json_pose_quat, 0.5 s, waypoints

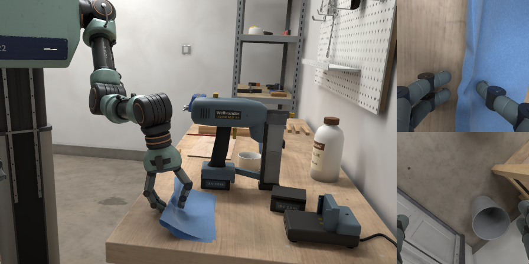R 656 -238 194, 0 0 -100, 0 100 0, 126, tips 0 -75 146, 12 74 147, -12 74 147. L 610 196 24, 13 15 -98, 65 73 20, 29, tips 0 24 146, 12 -22 146, -12 -22 146. Camera 1264 -231 397, -77 59 -24, 60 80 4
{"right": {"position": [0.656, -0.238, 0.194], "rotation": [0.001, 0.000, -1.000, 0.000], "gripper": 0.126, "thumb": [0.000, -0.075, 0.146], "index": [0.012, 0.074, 0.147], "middle": [-0.012, 0.074, 0.147]}, "left": {"position": [0.610, 0.196, 0.024], "rotation": [0.033, 0.353, 0.930, 0.093], "gripper": 0.029, "thumb": [0.000, 0.024, 0.146], "index": [0.012, -0.022, 0.146], "middle": [-0.012, -0.022, 0.146]}}

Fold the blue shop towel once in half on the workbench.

{"right": {"position": [0.657, -0.238, 0.194], "rotation": [0.001, 0.000, -1.000, 0.001]}, "left": {"position": [0.603, 0.188, 0.030], "rotation": [0.019, 0.354, 0.933, 0.054], "gripper": 0.031, "thumb": [0.000, 0.025, 0.146], "index": [0.012, -0.024, 0.146], "middle": [-0.012, -0.024, 0.146]}}
